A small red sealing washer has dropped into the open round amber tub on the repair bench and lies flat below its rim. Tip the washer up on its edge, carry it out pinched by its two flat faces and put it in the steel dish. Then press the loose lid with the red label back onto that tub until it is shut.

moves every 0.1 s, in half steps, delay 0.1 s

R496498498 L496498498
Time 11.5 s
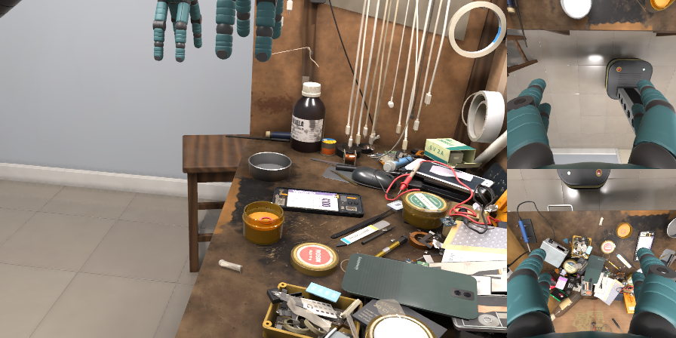C525 R504519373500600500513500599112t519434631i519566631m481566631r481434631e451476319 L472539461500600500488500401112t519566631i519434631m481434631r481566631e402481492

R496504498 L498502499
R496514498e501516503 L498514499e502516501
R496530498e501534503 L498530499e502532501
R499548497e501550503 L497548496e502548501
R499564497e503558499 L497562496e502556501
R499564497e503560499 L496564498e502558501
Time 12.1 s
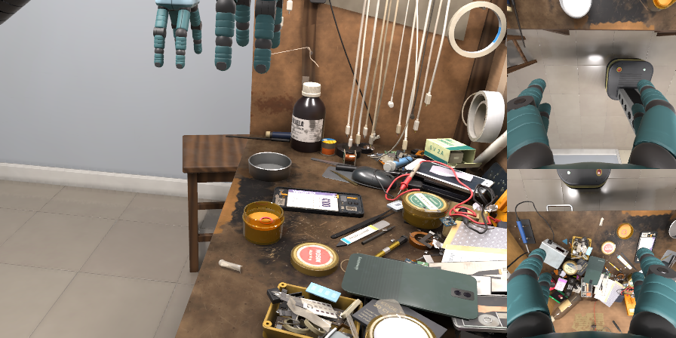C525 R504523373500600500513500599112t519434631i519566631m481566631r481434631e451479319 L472543461500600500487500401112t519566631i519434631m481434631r481566631e402485492

R496560498e503558499 L498560499e502558501
R496556498e502556501 L498556499e502556501
R496554498e501556503 L498552499e502554501
R496554498e501556503 L496552498e502554501
R496552498e501556503 L496550498e500554500
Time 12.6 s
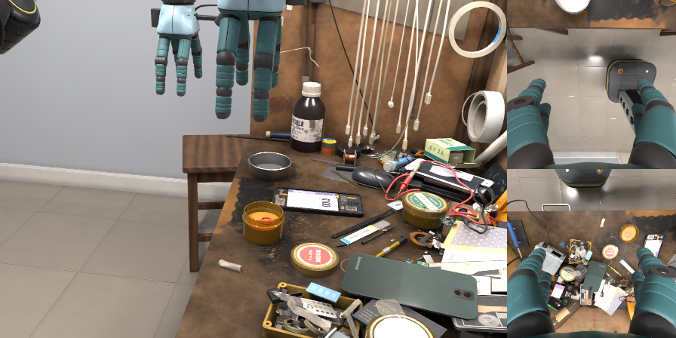C525 R504535373500600500513500599112t519434631i519566631m481566631r481434631e452490318 L472555461500600500487500401112t519566631i519434631m481434631r481566631e402496492

R496552498e499556502 L496552498e500556500
R497554496e499556502 L498554499e502556501
R497552496e499556502 L498552499e502556501
R497544496e499554506 L498544499e503556499
R498530499e498544508 L498530499e500546500
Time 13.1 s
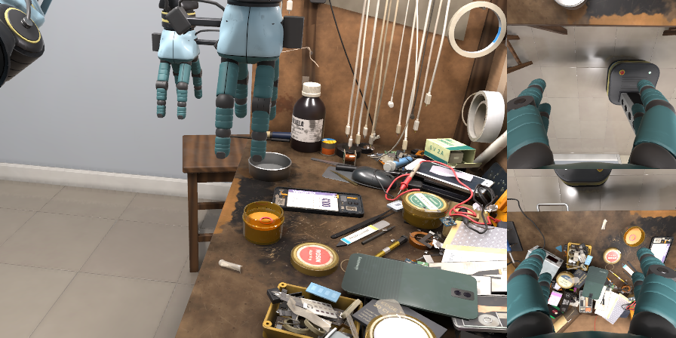C525 R504546373500600500513500599112t519434631i519566631m481566631r481434631e451501318 L472566461500600500487500401112t519566631i519434631m481434631r481566631e402506492

hold
hold
R496502498
L497500496
hold
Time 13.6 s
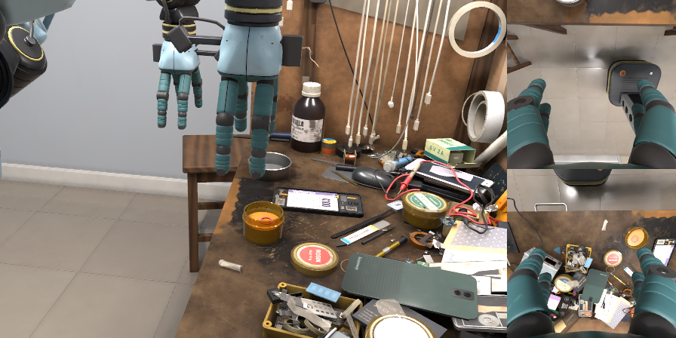C525 R504549373500600500513500599112t519434631i519566631m481566631r481434631e451506319 L472569461500600500487500401112t519566631i519434631m481434631r481566631e402512492

hold
R496500494 L500498496t500499500i500501500m500501500r500499500
R489498477 L513494479t500488500i500512500m500512500r500488500
R481498453 L528488458i500512500m500512500
R472498423 L547480429t500489500i500511500m500511500r500489500e590512503
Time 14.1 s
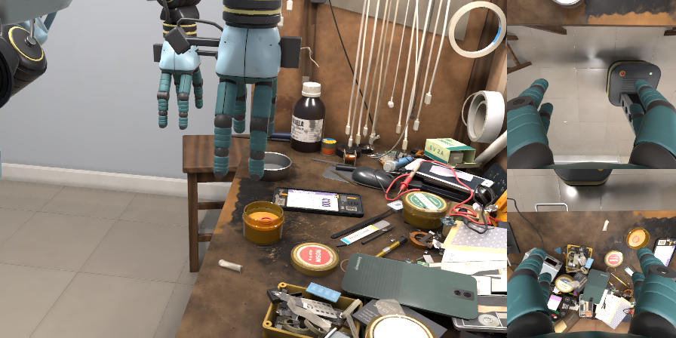C525 R504549372500600500513500599112t519434631i519566631m481566631r481434631e451506318 L473569460500600500487500401103t519559632i519440632m481440632r481560632e403512492

R465500400 L563474411t500489500i500511500m500511500r500489500e606482481
R459500385 L572474397t500489500i500511500m500511500r500489500
R455500379 L576478388t500489500i500511500m500511500r500489500
R454498378 L577486382t500489500i500511500m500511500r500489500
R455498381 L578496380t500489500i500511500m500511500r500489500
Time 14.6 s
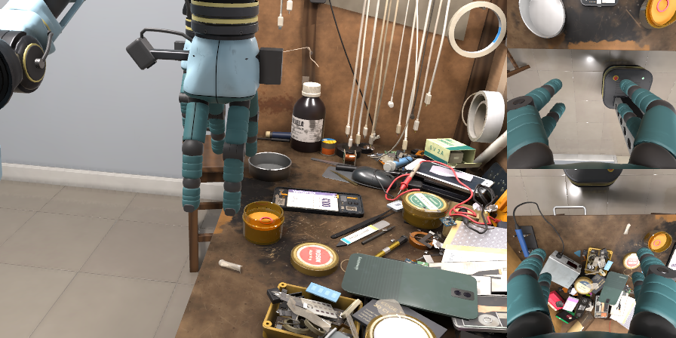C525 R497550353501600500513500599112t519434631i519566631m481566631r481434631e447502298 L486565443499600501488501401070t519542631i519456631m481456631r481544631e422506487

R461498395 L580506381t500489500i500511500m500511500r500489500e605456407
R468500417 L580516381t500488500i500512500m500512500r500489500e609488416
R480500447 L579524383t500488500i500512500m500512500r500488500e613516427
L576528388t500487499i500513499m500513499r500487499e610536432
L565528403t500487499i500513499m500513499r500487499e594542442
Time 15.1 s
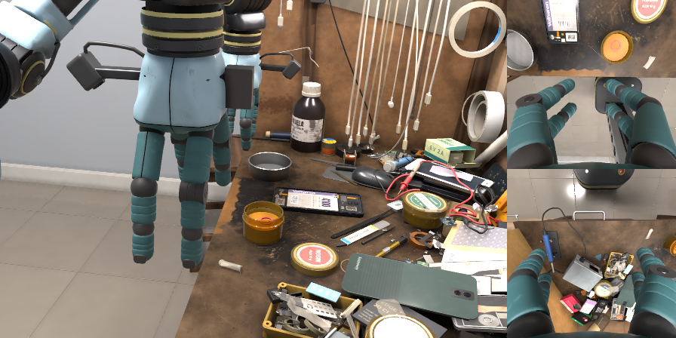C525 R491550336501600500513499599112t519434631i519566631m481566631r481434631e439503281 L502566420499600501487501401034t519523632i519473632m481473632r481527632e442498470

L552522423t500494500i500513500m500513500r500487500e573540452
R496498498 L531514451t500495500i500505500m500505500r500495500e545528469
L515506474i500505500m500505500r500495500e523516485
Lt500496499i500504498m500504498r500496498e510508494
Lt500493497i500512495m500512495r500488495
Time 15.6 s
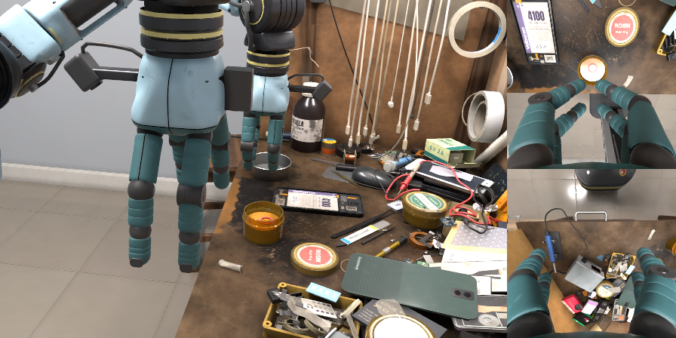C525 R491549335500600500513500599112t519434631i519566631m481566631r481434631e438503280 L510570408499600500487500401011t519513631i519486631m481486631r481515631e456504462

Lt500498499i500504499m500504499r500496499
Lt500496499i500507498m500507498r500493498
L498500499t500504502i500495503m500495503r500504503
hold
Li500495502
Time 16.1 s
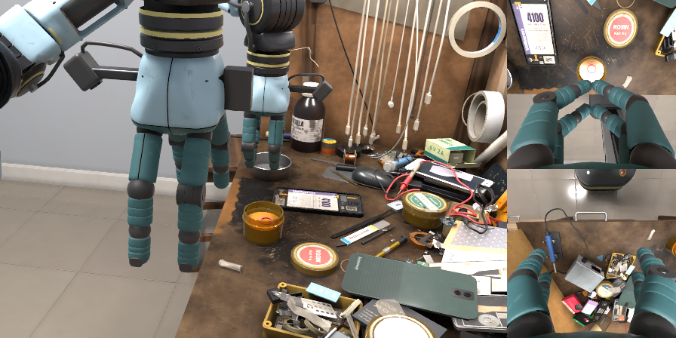C525 R491549335500600500513500599112t519434631i519566631m481566631r481434631e438503280 L510570408500600500487500401003t519510630i519491630m481491630r481509630e456505462

R496498500 L496498500
Lm500499500
Lr500501500
hold
hold
L505512498
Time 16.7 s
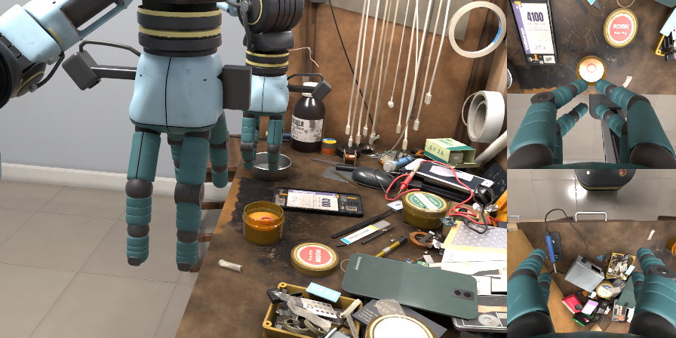C525 R491549335500600500513500599112t519434631i519566631m481566631r481434631e438503280 L510570408500600500487500401008t519512631i519488631m481488631r481512631e456505462

L513528497
L522546496
L529560492
L529570492
L524574492
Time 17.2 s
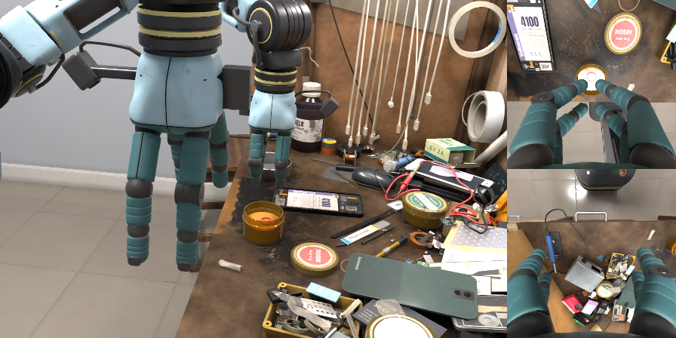C525 R491549335500600500513500599112t519434631i519566631m481566631r481434631e438503280 L514577407499600500487500401008t519512631i519488631m481488631r481512631e459507460

L516566495
L510552498
L505532498
hold
L498506499
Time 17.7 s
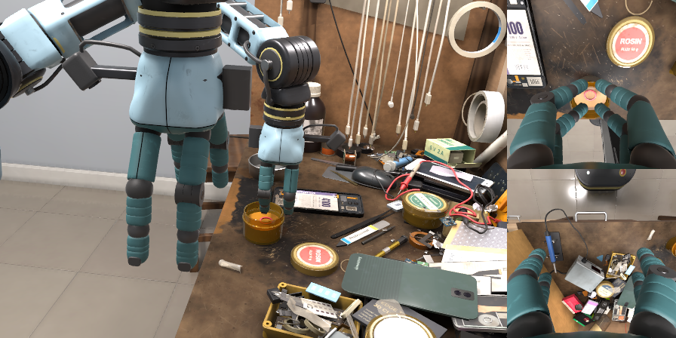C525 R491549335500600500513500599112t519434631i519566631m481566631r481434631e438503280 L517588406500600500487500401008t519512631i519488631m481488631r481512631e463511457

hold
L497500501
hold
L499500502
L499508502
L501516503
L501524503
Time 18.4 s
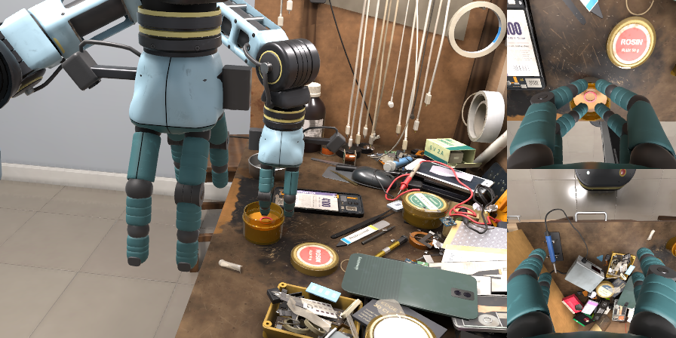C525 R491549335500600500513500599112t519434631i519566631m481566631r481434631e438503280 L517589406500600500487500401008t519512631i519488631m481488631r481512631e463511457

L501526503
L500524500
L498518499e507514499
Le506512501
L497506501
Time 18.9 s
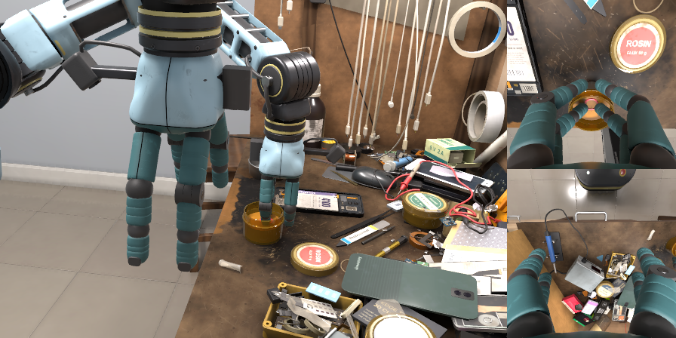C525 R491549335500600500513500599112t519434631i519566631m481566631r481434631e438503280 L517593407500600500487500401008t519512631i519488631m481488631r481512631e464513456

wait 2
Lr500502501
Lr500503501
Lm500498501
L498500499
L498496499r500504501
L498498499
L497500501
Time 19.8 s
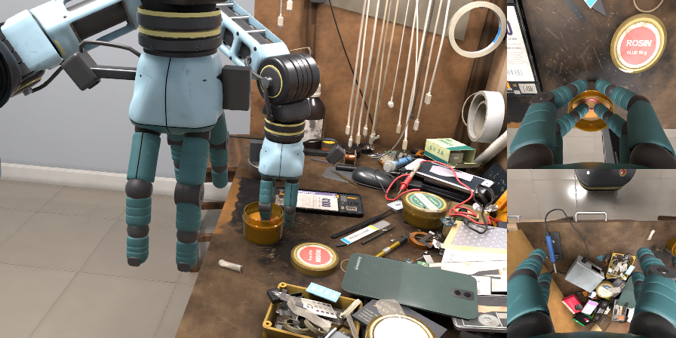C525 R491549335500600500513500599112t519434631i519566631m481566631r481434631e438503280 L517594407500600500487500401008t519512631i519488631m481489631r481511631e464514457

Lm500497501
hold
Lr500503501
hold
Lm500497502
hold
Lr500503502
L500502500m500496501
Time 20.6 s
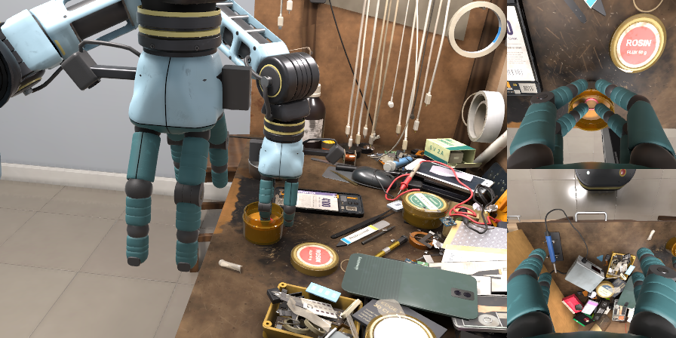C525 R491549335500600500513500599112t519434631i519566631m481566631r481434631e438503280 L517593407500600500487500401008t519512631i519488631m481488631r481512631e464514457

Lt500495500i500505500m500505500r500497501
Lm500506500r500494500
Lt500495500i500505500r500493499
Lt500495500i500505500m500506499r500493499
Lt500498499i500503498m500506497r500494497
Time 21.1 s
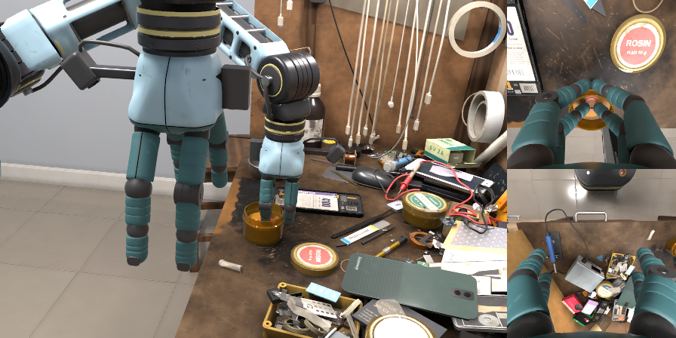C525 R491549335500600500513500599112t519434631i519566631m481566631r481434631e438503280 L517593407500600500487500401000t519507631i519492631m481490633r481510632e464514457

Lt500496497i500507496m500511495r500490495
L497502501t500499498i500504497m500508496r500493496
Li500503499
L498500499i500503499
Lr500492497
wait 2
L498498499
L498494499
L497490501
L497486501501500498500
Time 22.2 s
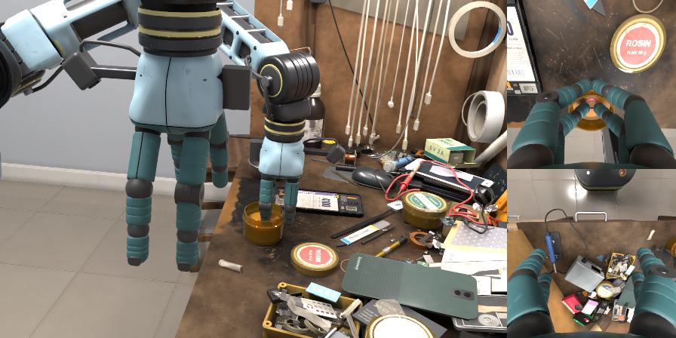C525 R491549335500600500513500599112t519434631i519566631m481566631r481434631e438503280 L517593407500600500487500401000t519507630i519493630m481490632r481511632e464514457

L497486501500502496500
L496488498499506493500
L496490498497508487500
L496492498497512483500
L494492499496514478500
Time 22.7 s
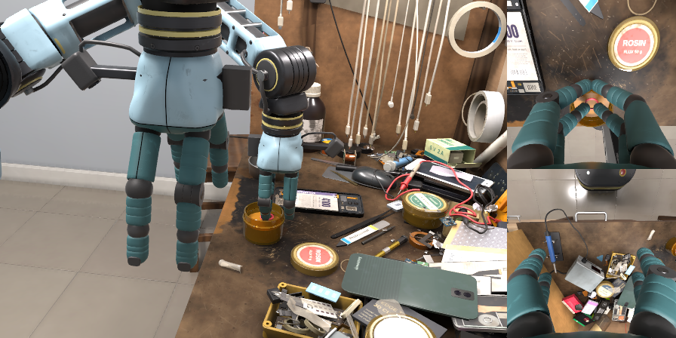C525 R491549335500600500513500599112t519434631i519566631m481566631r481434631e438503280 L517591407503600500485500401000t519507630i519493630m481490632r481511632e463512458

L494494499495518475500
L493492496494520472500
L493494496492520471500
L493494496492520471500
L493494496490520470500
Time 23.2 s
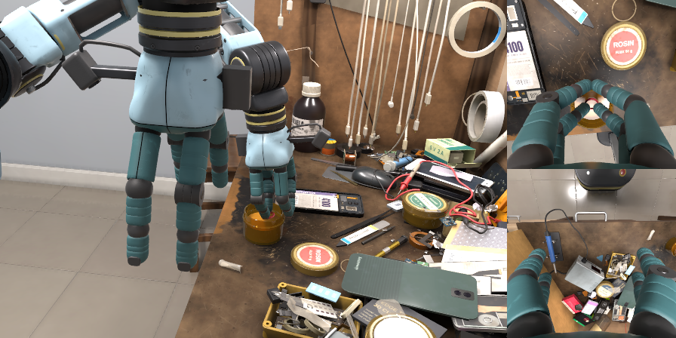C525 R491549335500600500513500599112t519434631i519566631m481566631r481434631e438503280 L517590406519598495474500403000t519507630i519493630m481490632r481510632e459510463

L495494497489522472500
L494494499489522472500
L494496499489522472500e474518543
L492496498488520471500
L492498498487520473500
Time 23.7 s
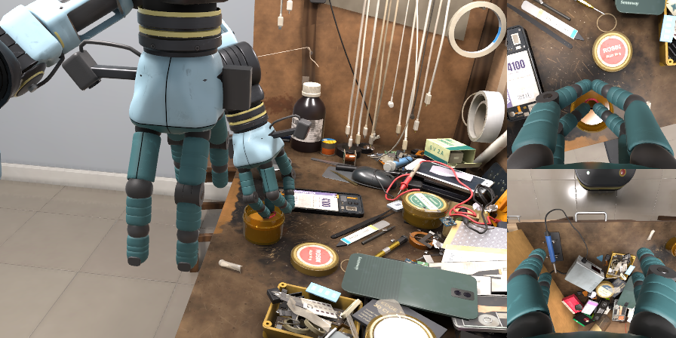C525 R491549335500600500513500599112t519434631i519566631m481566631r481434631e438503280 L517589406536592485461500408000t519507630i519494630m481491632r481510632e453510471

L492496498487520473500
L494498499486520475500
L494498499484520474500
L492498498483522476500
L492498498483522476500
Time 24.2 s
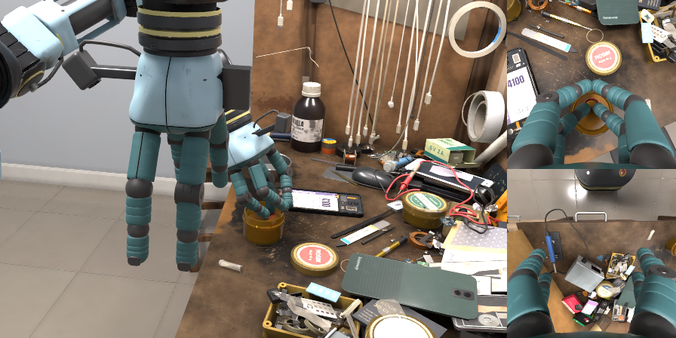C525 R491549335500600500513500599112t519434631i519566631m481566631r481434631e438503280 L516588405549582471449500414000t519507630i519494630m481491632r481510632e447515480

L492498498481522475500
L493500501481520475500
L494500499481520475500
L496502500480520477500
L496502500479520479500
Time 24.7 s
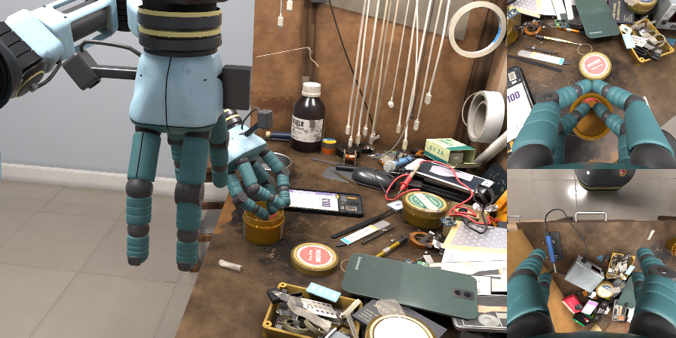C525 R491549335500600500513500599112t519434631i519566631m481566631r481434631e438503280 L515588405556569454437500422000t519507630i519494630m481491632r481510632e441524488

L496502500479520479500
L496502500480518481500
L496502500484516483500
L496502500487512487500
L498500499489510490500
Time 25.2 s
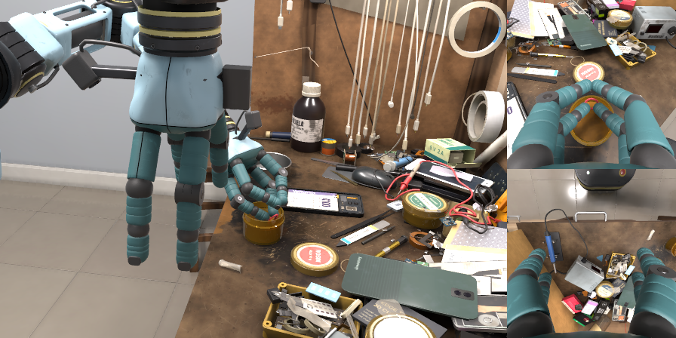C525 R491549335500600500513500599112t519434631i519566631m481566631r481434631e438503280 L515588404558554439428500431000t519507630i519494630m481491632r481510632e436531492

L499500497
L499502497
L499502497498502499500
hold
hold
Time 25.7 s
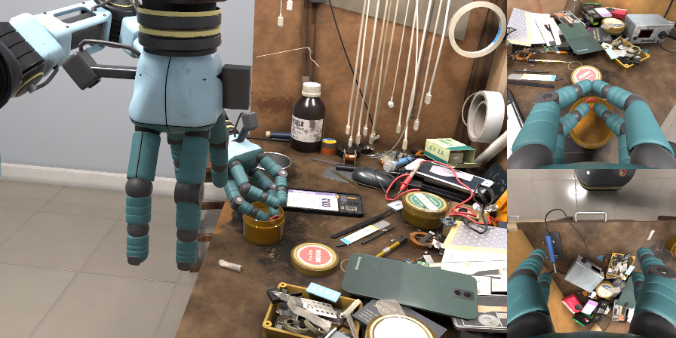C525 R491549335500600500513500599112t519434631i519566631m481566631r481434631e438503280 L515588404557548434424500434000t519507630i519494630m481490632r481510632e435532492

hold
hold
Li500502499m500507498r500493498
Lt500501500i500499500m500503498r500497498
Lt500504501i500496501m500499499r500501499
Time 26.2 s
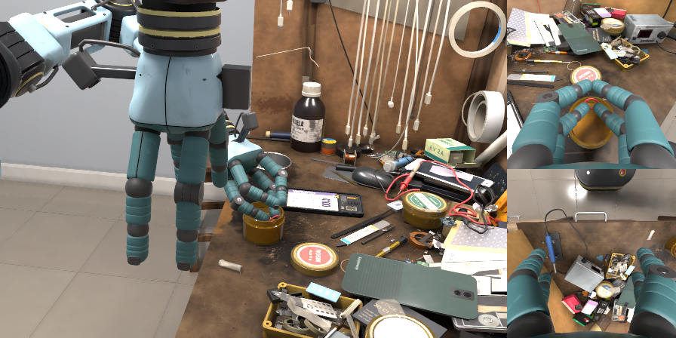C525 R491549335500600500513500599112t519434631i519566631m481566631r481434631e438503280 L515588404557548434424500435000t519507630i519493630m481490632r481510632e435532492

Lt500505501i500495501m500498499r500502499
hold
Lm500498500r500503500
hold
Lm500497500
L496498504r500504501
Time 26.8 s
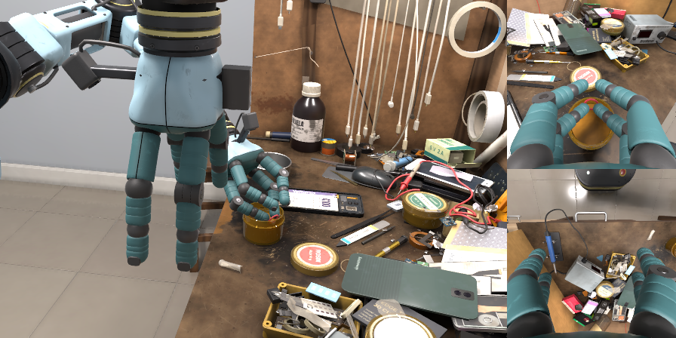C525 R491549335500600500513500599112t519434631i519566631m481566631r481434631e438503280 L515588404557548433424500435008t519512631i519488631m481489631r481510630e435532492

L491492509m500497501
L487482513500498500500t500504500i500495500m500491501r500510501
L486468515498496504500m500491501r500510501
L487464513496490512500r500505501
L493470510494482521500m500499500r500499500e485488504
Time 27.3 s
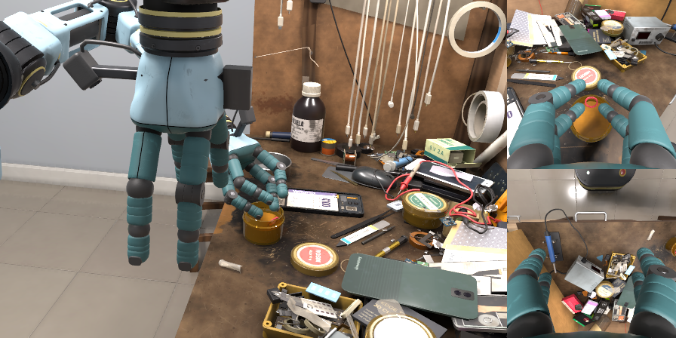C525 R491549335500600500513500599112t519434631i519566631m481566631r481434631e438503280 L513586406557548434425499434015t519515631i519484631m481482631r481519631e433530493

L497482505492474530500t500501500m500502500e494506504
L501492503490470533500e501510503
L502496501489468535500
L502498501489466535500
L503500499489466535500
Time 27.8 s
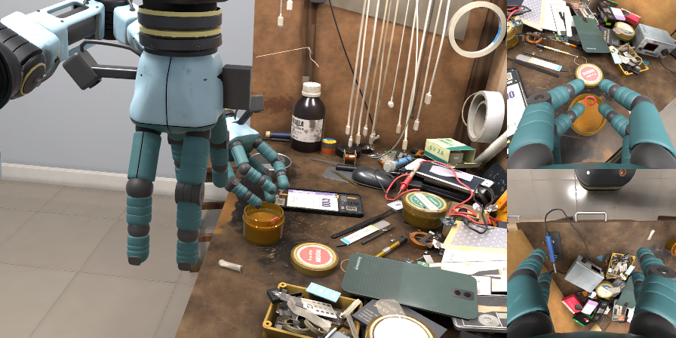C525 R491549335500600500513500599112t519434631i519566631m481566631r481434631e438503280 L513583407558556441440481423017t519517631i519483631m481483631r481517631e431529493

L503500499489466535500
L504500500489468535500
L504502500489468535500
L504500500489468535500
L504502497488468537500
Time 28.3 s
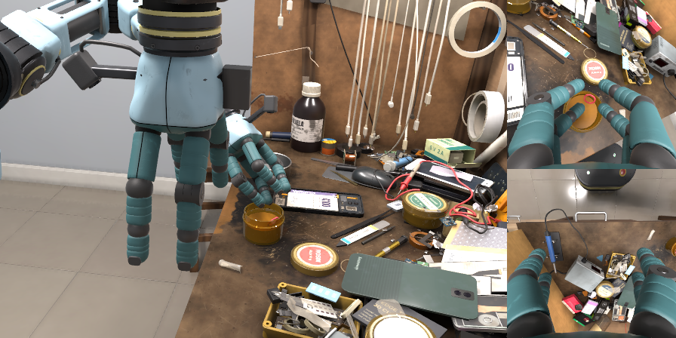C525 R491549335500600500513500599112t519434631i519566631m481566631r481434631e438503280 L514584408556565449465463414017t519517631i519483631m481483631r481517631e435525491

L504502497490468538500
L505502498490468538500
L505500498489468535500
L504500500489468535500
L504500500489468535500
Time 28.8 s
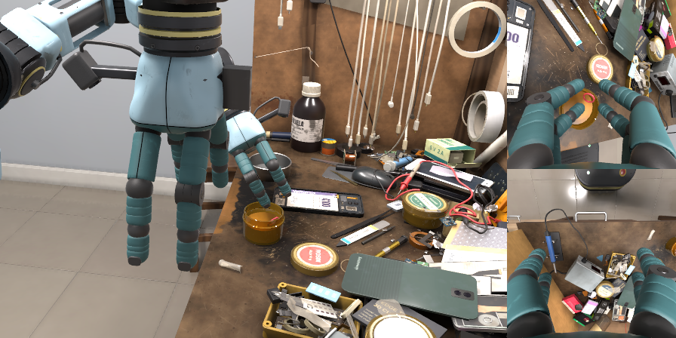C525 R491549335500600500513500599112t519434631i519566631m481566631r481434631e438503280 L515585408549575455495451413017t519517631i519483631m481483631r481517631e439519487

L504502500489468535500
L504502500489468535500
L504502500489468535500
L504502500489468535500
L504502500488468537500
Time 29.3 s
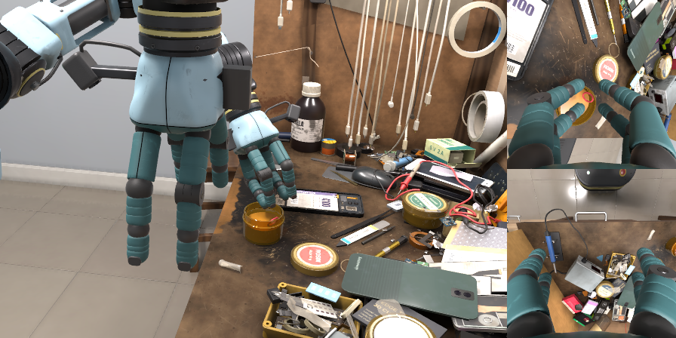C525 R491549335500600500513500599112t519434631i519566631m481566631r481434631e438503280 L516585408539582459525447419017t519517631i519483631m481483631r481517631e443516483

L503500499490470533500
L503500499493474528500
L503500499495482520500
hold
hold
